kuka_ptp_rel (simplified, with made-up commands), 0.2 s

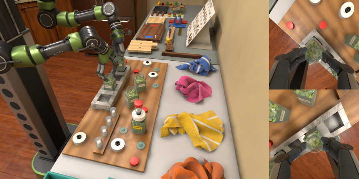R joints -35 -5 104 18 -63 150, 404 37 119, 0 -1 -100, -48 -88 1, 36, tips 0 -27 145, 12 26 147, -12 26 146. L joints 9 -15 117 33 -80 122, 404 215 144, 0 0 -100, 66 -75 0, 36, tips 0 27 146, 12 -26 146, -12 -27 146. Torso joints 825. Base. Camera 740 -679 650, -21 75 -63, 97 25 -3

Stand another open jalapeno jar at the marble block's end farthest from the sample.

R: GRIP(21.1)
L: PTP_REL {A1 -0.01, A2 0.11, A3 -0.07, A4 0.10, A5 -0.22, A6 -0.32}
L: GRIP(21.4)
